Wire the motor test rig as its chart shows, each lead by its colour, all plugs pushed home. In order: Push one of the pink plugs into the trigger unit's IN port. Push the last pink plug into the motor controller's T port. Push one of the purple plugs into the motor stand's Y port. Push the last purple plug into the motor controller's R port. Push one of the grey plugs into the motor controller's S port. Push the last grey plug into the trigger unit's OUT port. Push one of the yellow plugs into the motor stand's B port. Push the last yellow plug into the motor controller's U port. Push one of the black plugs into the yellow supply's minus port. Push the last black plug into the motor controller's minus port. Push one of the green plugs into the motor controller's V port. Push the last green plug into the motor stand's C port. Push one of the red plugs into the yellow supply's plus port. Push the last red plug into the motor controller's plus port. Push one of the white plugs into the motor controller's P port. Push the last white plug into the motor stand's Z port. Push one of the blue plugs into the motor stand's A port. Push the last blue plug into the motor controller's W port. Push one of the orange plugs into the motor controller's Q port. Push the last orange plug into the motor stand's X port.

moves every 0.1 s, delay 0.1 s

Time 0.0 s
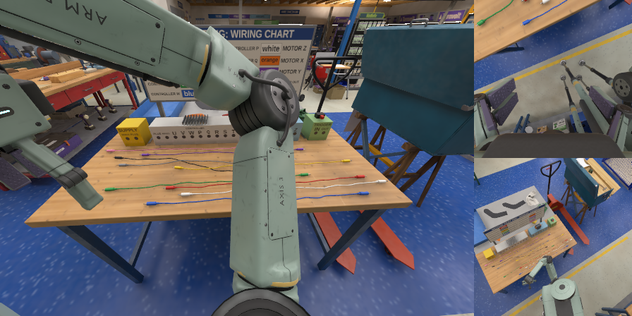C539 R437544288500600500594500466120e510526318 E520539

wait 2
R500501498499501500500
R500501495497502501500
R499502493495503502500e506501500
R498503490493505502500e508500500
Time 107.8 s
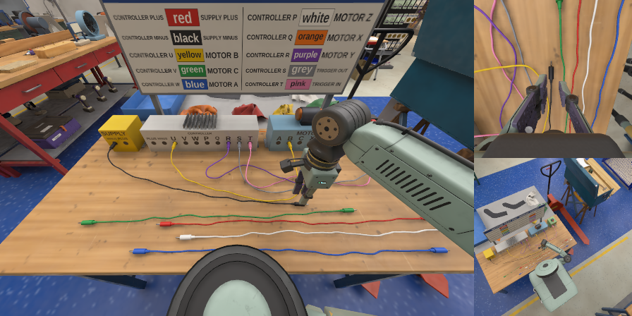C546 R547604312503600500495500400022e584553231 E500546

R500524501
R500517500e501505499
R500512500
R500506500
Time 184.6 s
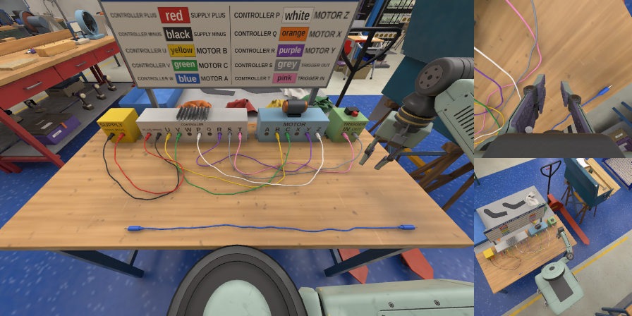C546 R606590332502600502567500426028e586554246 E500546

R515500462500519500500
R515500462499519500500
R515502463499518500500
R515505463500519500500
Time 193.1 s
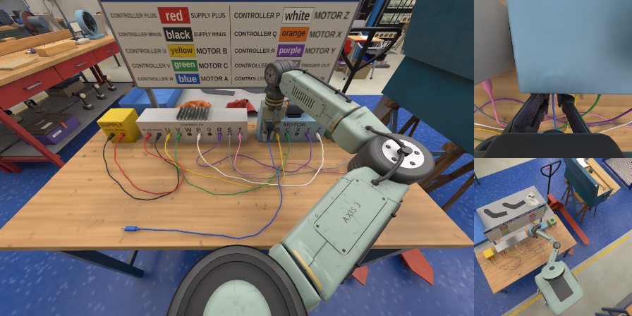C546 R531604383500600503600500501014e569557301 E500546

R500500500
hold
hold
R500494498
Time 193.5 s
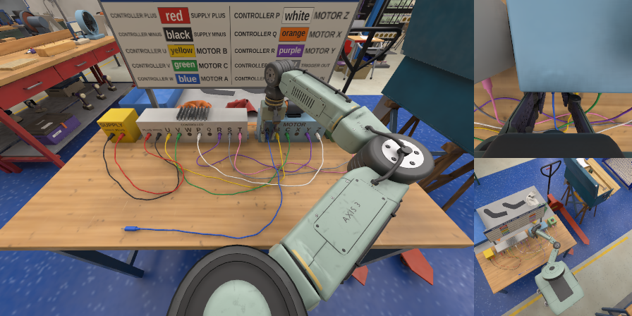C546 R531604383500600503600500501028e569557301 E500546

R500484495
R494477489500497500500
R482474481500492500500
R471478473500488500500e501487492
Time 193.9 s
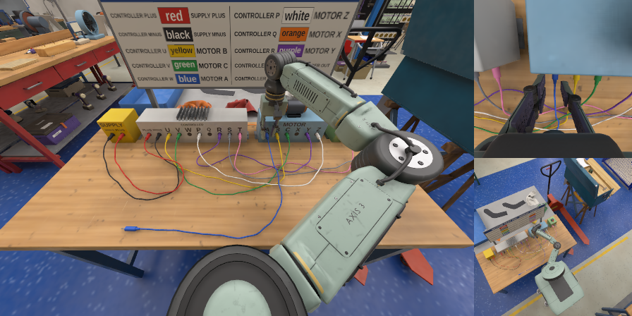C546 R529596380500600503600500505028e569555300 E500546

R464486468500485500500e501490493
R460492466499484500500e501495496
R458497465499483500500e499497500
R458500465499483500500e498499502
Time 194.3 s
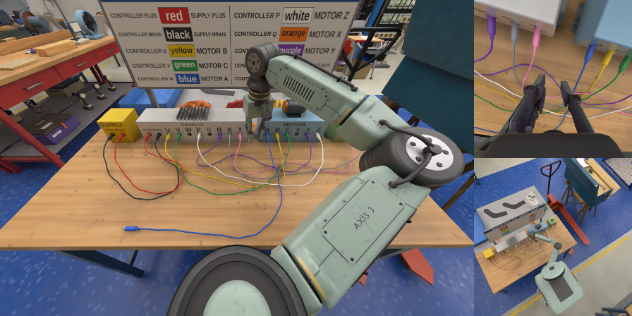C546 R513590366500600503596499527028e570551297 E500546

R457500464499482501500e496499505
R458500465499483501500e494499508
R459500465499484500500e492499511
R458501465499483500500e489498514
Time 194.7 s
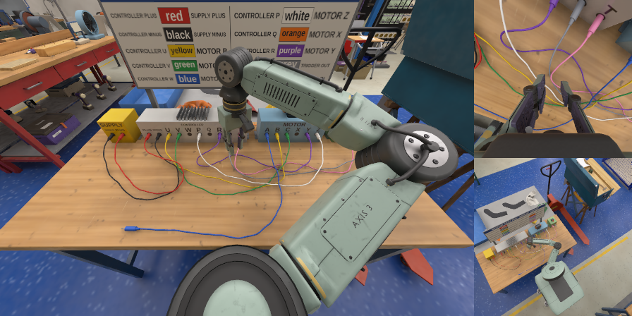C546 R495590350500600503586499551028e568550298 E500546

R458501465498483501500e486496515
R457500464499483501500
R459500465499483500500
R458500464499482500500
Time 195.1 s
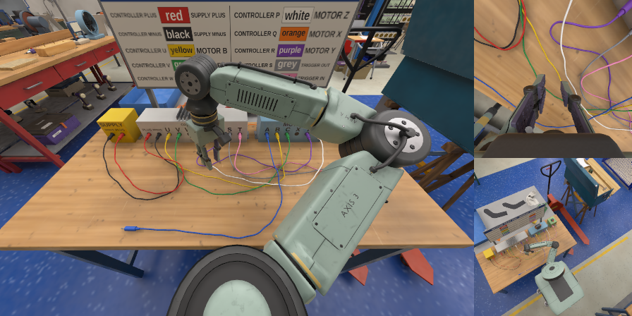C546 R476590334499600502570499571028e562547305 E500546

R459500466499483501500e473492521
R458500465499483501500e468490522
R458500466499484500500e464489522
R458501466499484500500
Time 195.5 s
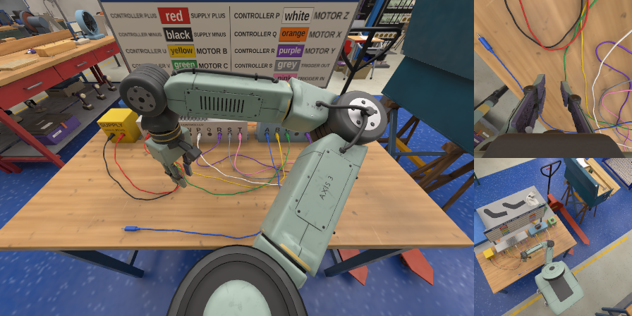C546 R458591319499600501549499587028e550544315 E500546

R459500466499483501500e455501526
R459502465499483501500e450509528
R459505466500483501500e447505522
R462510468500484501500e450500515
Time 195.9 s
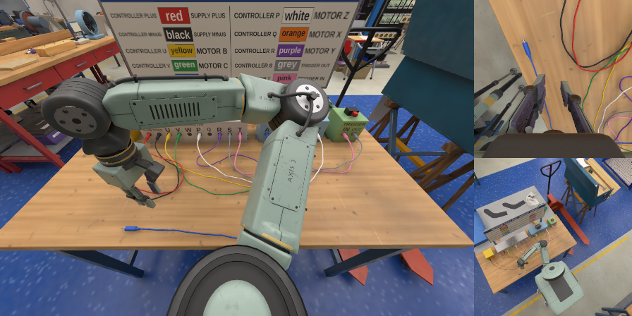C546 R439591304499600501525500597028e529543326 E500546

R467515472499485500500e455503512
R474517478499487500500e460517514
R481515485500491501500e469521512
R489510491500495501500
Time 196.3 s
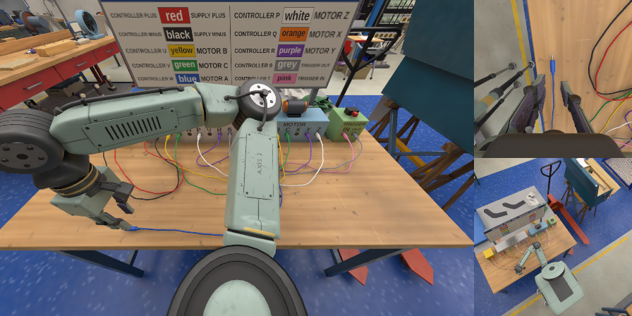C546 R426597292500600500504500600028e508545332 E500546

hold
hold
hold
R500500500
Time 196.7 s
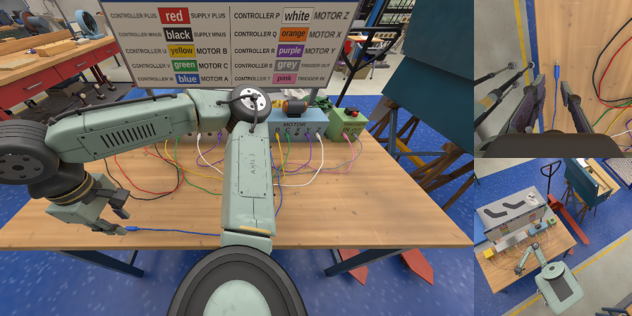C546 R424599291499600500501500600028e504548334 E500546

R500501500
R500508502
R500516504500500501496
R500522505
R500524505500501501500
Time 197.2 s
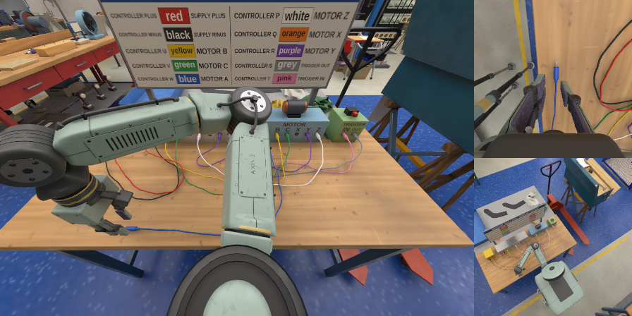C546 R424603292498600500501500600026e504550334 E500546

R500522503
R501517501500500501500
R500513500
R500509500
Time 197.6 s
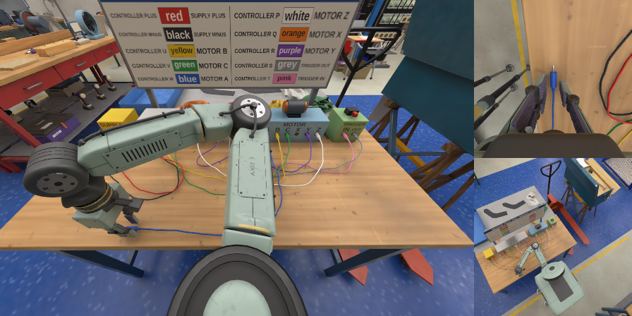C546 R424612293497600500502500600024e506556336 E500546

R500505500
hold
R500501500500500500476
hold
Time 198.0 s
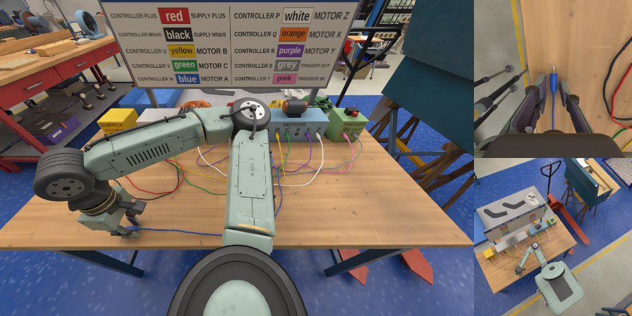C546 R424615293497600500502500600024e506557336 E500546

hold
hold
hold
hold
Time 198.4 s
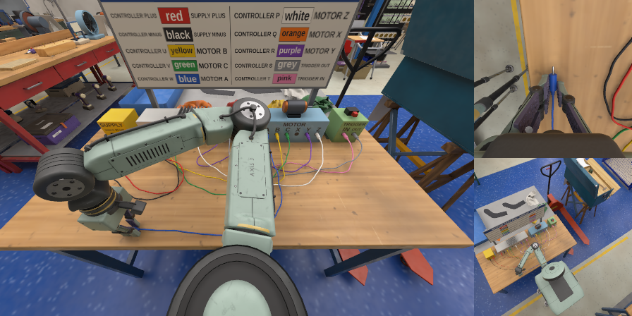C546 R424615293497600500502500600013e506557336 E500546

hold
hold
R504489500500502500500e505491497
R507478502500505500500
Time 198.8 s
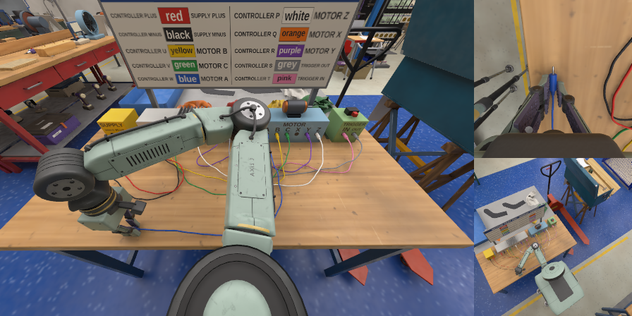C546 R424615293497600500502500600012e506557336 E500546

R509469508500510500500
R509465515500515500500
R508467522500517499500
R507471526500518499500
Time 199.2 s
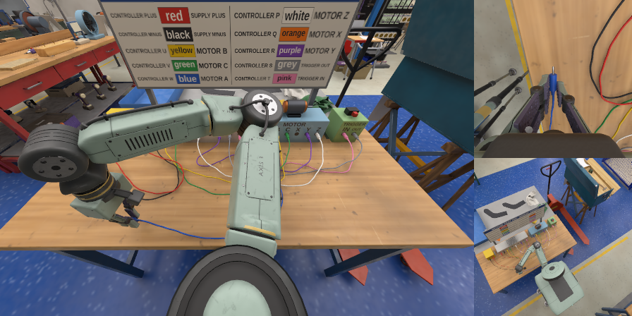C546 R428602296496600501516500599012e512551334 E500546

R506479530500518500500e517488492
R506484534500519500500e517489492
R507490536500519500500e515493493
R507494538501519500500
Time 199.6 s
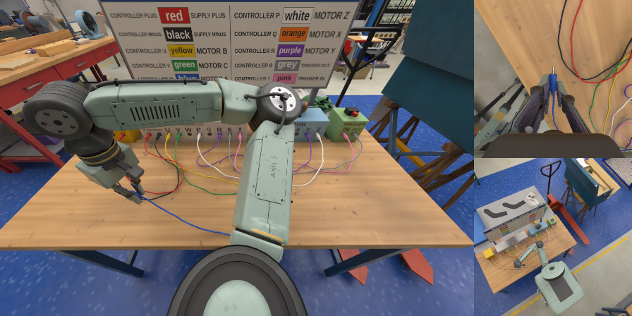C546 R431592309497600501543501590012e519546330 E500546

R507498539501519500500
R508500540500519500500
R508500541501518500500e508499497
R508500541501518500500e505497497
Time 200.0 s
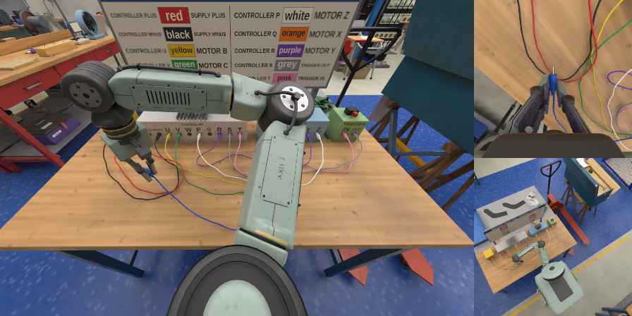C546 R434590327497600501567501574012e525545329 E500546

R507500540501518500500e504496497
R507500541501519500500
R508500541501519500500
R507500539501518500500
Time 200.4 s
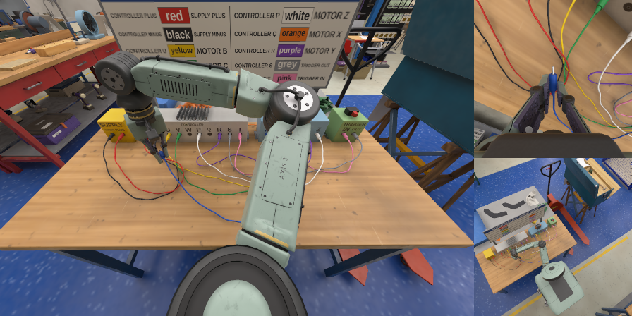C546 R438591345498600502585500552012e526544328 E500546

R507501539501518500500e495498501
R508503538500518500500e495498501
R510506537501519500500
R511511533501518500500
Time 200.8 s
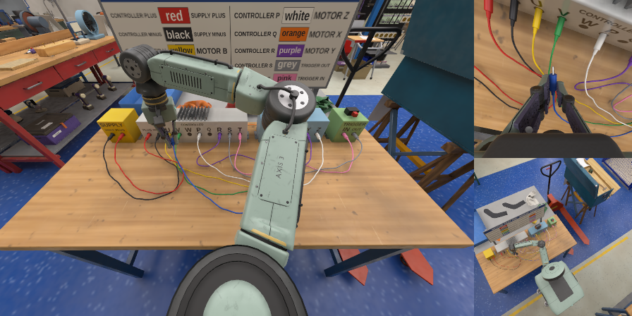C546 R441591363499600502597500526012e525545328 E500546

R512519527501515500500
R511525522501512500500
R507524514500507500500e502510503
R503519507e501506502
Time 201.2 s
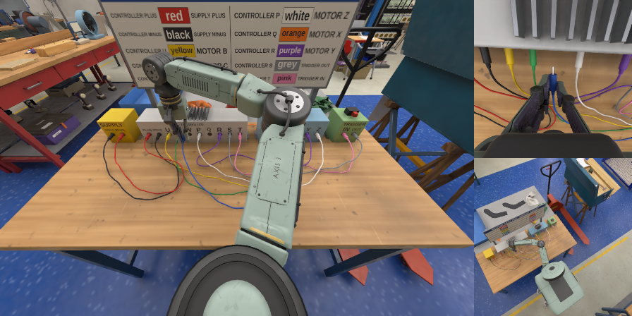C546 R447599375500600503600500502012e525549330 E500546

R500510503501500500500
hold
hold
hold
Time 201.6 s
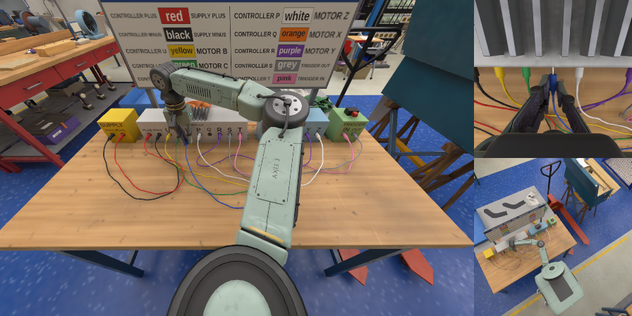C546 R447604377500600503600500500012e525551330 E500546

R499500504
R499500509499500500500
R500500510
R500500508
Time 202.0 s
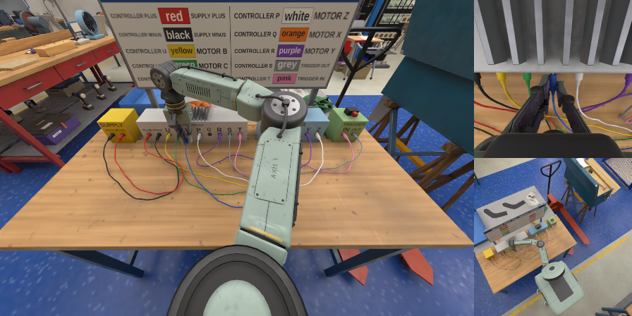C546 R447604379500600503600500500012e524551331 E500546

R500499509
R500500512
R500500512
R500501511
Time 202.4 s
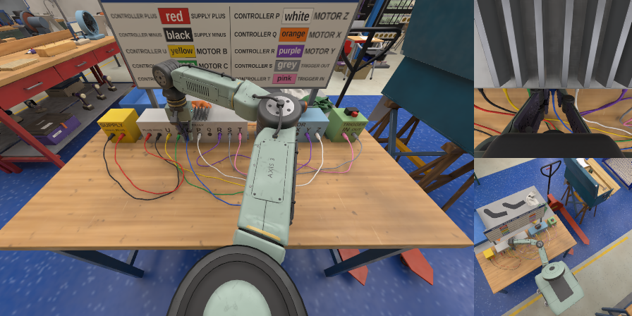C546 R447604383500600501600500500012e522552332 E500546

R500501510
hold
R500501502
R500501499
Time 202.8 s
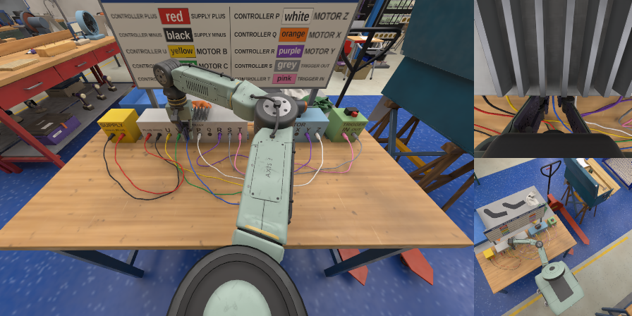C546 R447604384500600501600500500012e521553333 E500546

R500500498
hold
hold
R500500499500500500516
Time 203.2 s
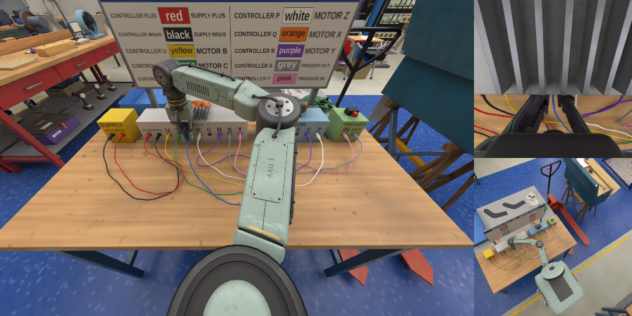C546 R447604383500600503600500500012e522552332 E500546

hold
R500500499
hold
hold
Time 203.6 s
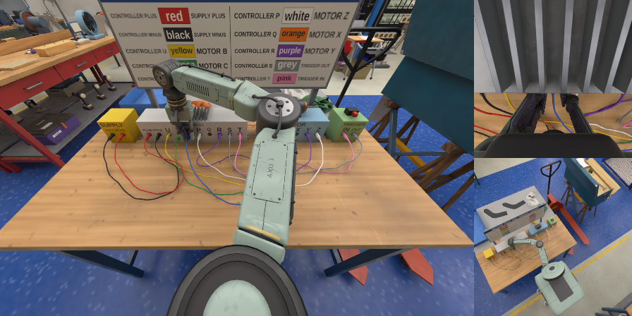C546 R447604383500600503600500500027e522552332 E500546

hold
R500495498
R500485496e499490497
R503474493500503500500e501483494
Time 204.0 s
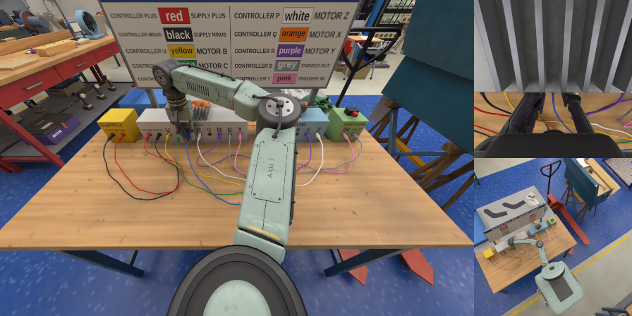C546 R447603383500600503600500500028e522552332 E500546

R509466489500507500500e506480491
R516461486500511500500e512478487
R522459484500515500500e516477484
R527463484499517500500e520479482
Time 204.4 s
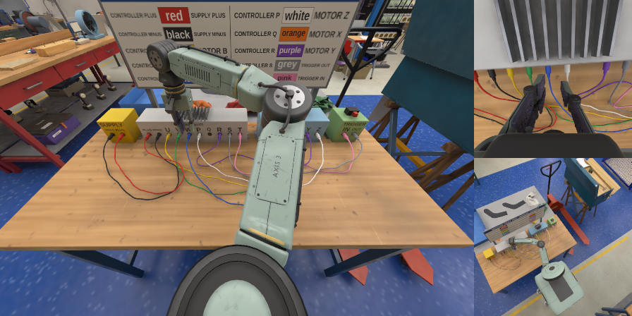C546 R451589378500600503600500491028e525543328 E500546

R532471484499517500500e524484482
R539479485499518500500e531497484
R545488485499518499500e535503483
R549495486499518499500
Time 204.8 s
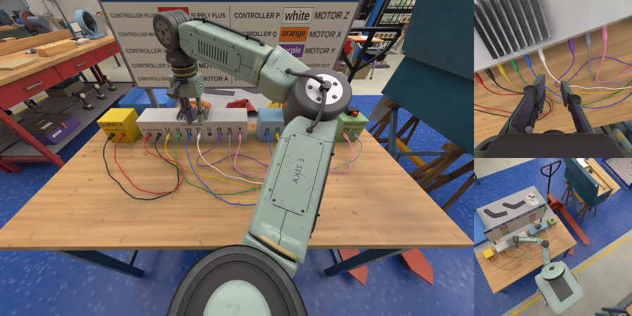C546 R465576371500600503594501465028e536537320 E500546

R549498486500518500500
R550500486500518500500
R550501486499517500500e532498469
R551501486499518500500
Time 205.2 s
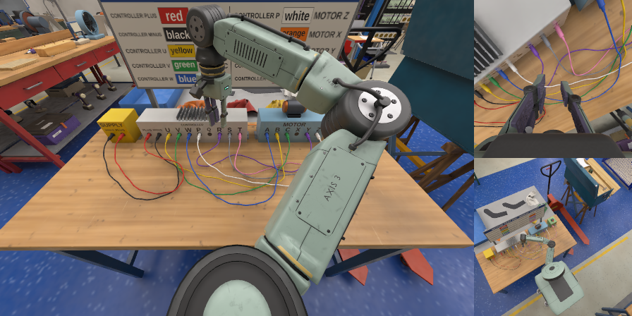C546 R486574365501600503581501441028e553538309 E500546

R550500486499518499500
R550500486499517499500
R551500486499517500500e523500465
R550500486499517500500
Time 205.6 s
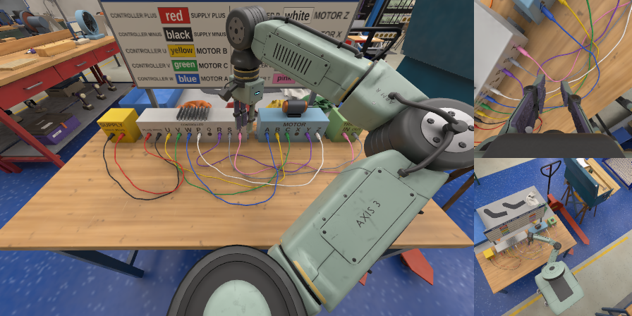C546 R508574359502600502562500422028e566538294 E500546

R549500486500517499500
R550500487500518499500
R549500487499517500500e513501468
R549500486499517500500e511500468
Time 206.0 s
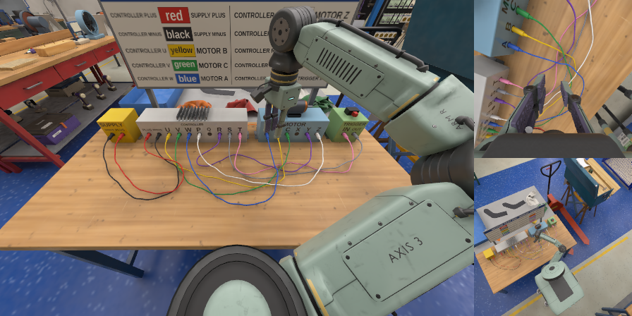C546 R531574352503600502539501408028e575540278 E500546

R550500485500517499500e510502469
R548500486500517499500e508502472
R541500488500515500500e505501478
R533500490500512499500
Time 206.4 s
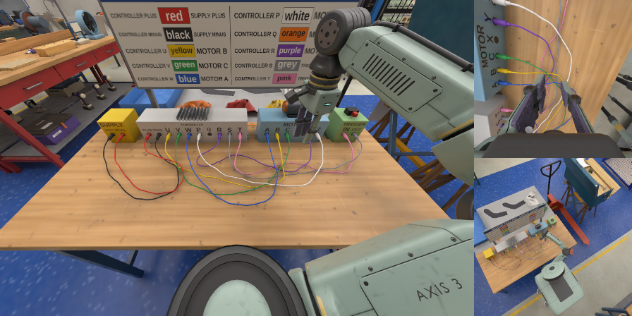C546 R552574346503600501514500401028e579541265 E500546

R524500493499508499500
R515500495499505499500
R506500498
hold
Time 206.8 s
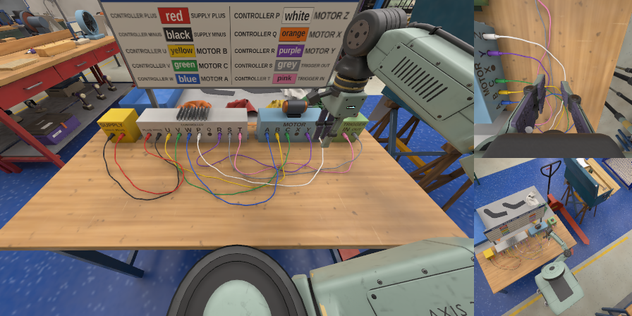C546 R564574343503600500500500400028e580541259 E500546

R499500501500500500500
hold
R500500500e501503501
Re505513505
